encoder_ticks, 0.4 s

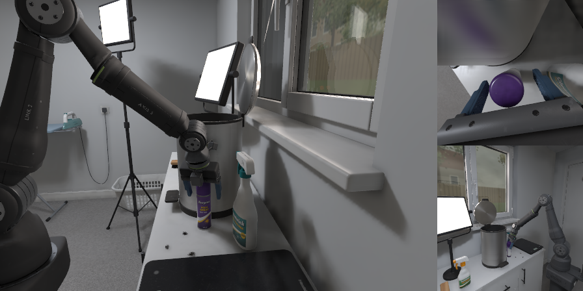R joints -13 27 103 29 41 -78, 488 178 920, 12 35 -93, 94 -34 0, 87. Camera 456 -556 1268, 11 96 -25, 99 -11 -1
1903,2356,3221,2373,2520,1165,87

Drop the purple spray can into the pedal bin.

1894,2372,3224,2377,2493,1168,8
